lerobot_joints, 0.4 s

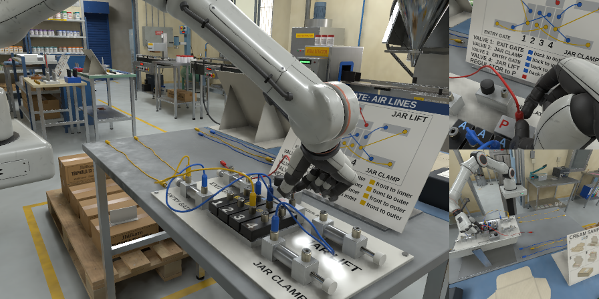R joints 55 60 68 32 73 -93, 584 -411 74, -1 49 -87, 100 -4 -3, 0, tips 27 53 155, 27 80 157, 9 64 88, -14 61 79, -31 60 72. Torso joints 582. Base. Camera -2 -849 390, 63 72 -29, 76 -65 2
{"j1.pos": 54.6, "j2.pos": 59.5, "j3.pos": 68.3, "j4.pos": 32.4, "j5.pos": 72.7, "j6.pos": -92.7, "grip.pos": 0, "thumb_x.pos": 26.8, "thumb_y.pos": 52.8, "thumb_z.pos": 154.6, "index_x.pos": 26.6, "index_y.pos": 79.9, "index_z.pos": 157.1, "middle_x.pos": 8.9, "middle_y.pos": 64.0, "middle_z.pos": 88.3, "ring_x.pos": -14.4, "ring_y.pos": 61.2, "ring_z.pos": 79.3, "little_x.pos": -31.3, "little_y.pos": 59.9, "little_z.pos": 72.0, "t1.pos": 581.7, "forward.pos": 0.0, "left.pos": 0.0, "turn_left.pos": 0.0}

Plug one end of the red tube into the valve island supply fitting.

{"j1.pos": 54.6, "j2.pos": 59.7, "j3.pos": 68.3, "j4.pos": 32.5, "j5.pos": 72.6, "j6.pos": -92.8, "grip.pos": 0, "thumb_x.pos": 28.8, "thumb_y.pos": 68.8, "thumb_z.pos": 145.6, "index_x.pos": 28.9, "index_y.pos": 64.8, "index_z.pos": 148.9, "middle_x.pos": 8.8, "middle_y.pos": 64.0, "middle_z.pos": 88.4, "ring_x.pos": -14.6, "ring_y.pos": 61.3, "ring_z.pos": 79.1, "little_x.pos": -30.6, "little_y.pos": 59.8, "little_z.pos": 72.2, "t1.pos": 581.6, "forward.pos": -0.1, "left.pos": -0.1, "turn_left.pos": 0.0}
